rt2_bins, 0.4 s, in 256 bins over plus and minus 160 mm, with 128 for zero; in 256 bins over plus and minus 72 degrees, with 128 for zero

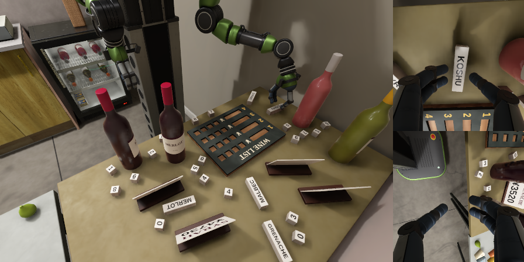R 111 -222 1015, 33 -1 -95, 95 0 33, 37, tips 0 -28 146, 12 26 146, -12 26 146. L 427 347 869, 0 0 -100, 99 -14 0, 36, tips 0 27 146, 12 -26 146, -12 -26 146. Base. Camera 764 -370 1389, -57 41 -72, 58 81 -1

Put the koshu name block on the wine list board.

0 128 128 128 128 128 128 179 128 128 128 128 128 128 128 128 128 129 127 126 128 128 128 181 128 128 128 128 128 128 128 128 128 128 128 128
